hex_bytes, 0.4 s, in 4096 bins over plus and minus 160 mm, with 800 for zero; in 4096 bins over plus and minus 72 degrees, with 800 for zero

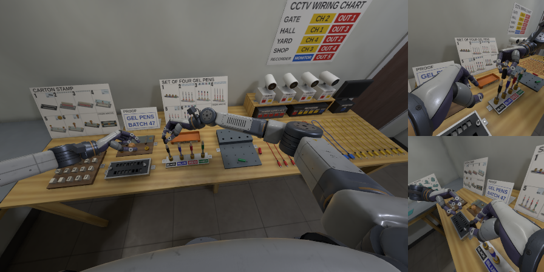R -173 469 400, -63 56 -54, -67 -4 74, 3, tips 16 34 124, 16 60 126, 6 44 69, -10 41 61, -21 40 56. L -305 482 372, 72 68 12, -13 30 -94, 10, tips 15 -29 124, 15 -64 125, 7 -44 74, -10 -40 66, -21 -39 60. Base. Head -7 49. Camera 656, 0 75 66, 100 0 0

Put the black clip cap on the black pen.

7077F78A57FA8087F8FFF800800800800800800800800800800800800800800800800800800800800800E4C800800800800800800800800800800800800800800800800800800800800
